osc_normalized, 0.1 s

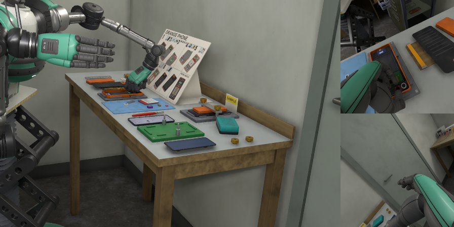R 394 -346 1167, 54 82 -20, 84 -54 9, 96, tips 15 -12 123, 21 106 124, 4 106 125, -13 107 122, -28 104 102. L 398 472 835, 1 35 -94, 85 48 19, 7, tips 17 -30 106, 18 -60 108, 7 -44 69, -10 -41 61, -21 -40 55. Camera 645 -1410 1354, -4 95 -31, 100 7 7

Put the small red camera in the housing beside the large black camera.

[0.000, 0.000, 0.000, 0.000, 0.000, 0.000, -1.00, 0.000, 0.000, 0.000, 0.000, 0.000, 0.000, 0.000, 0.000, 0.000, 0.000, 0.000, 0.000, 0.000, 0.000, 0.000, 0.001, 0.000, 0.015, 0.000, 0.000, 0.000, 0.83, 0.000, 0.000, 0.000, 0.000, 0.000, 0.000, 0.000, 0.000, 0.000, 0.000, 0.000, 0.000, 0.000, 0.000, 0.000]
